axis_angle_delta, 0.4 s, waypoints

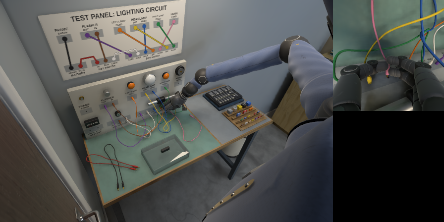R 838 -365 52, 47 26 -84, 10 93 34, 0, tips 0 -12 158, 15 4 161, -15 10 160. Base. Camera 110 247 912, 57 -47 -68, -62 -79 3

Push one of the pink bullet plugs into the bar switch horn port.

position: 0.6 0.0 0.1; rotation: 0.09 0.19 0.98 0.6; thumb: 0.0 2.3 -1.8; index: 0.0 -2.1 -1.5; middle: 0.0 -2.1 -1.2
base: 0.0 0.0 0.0
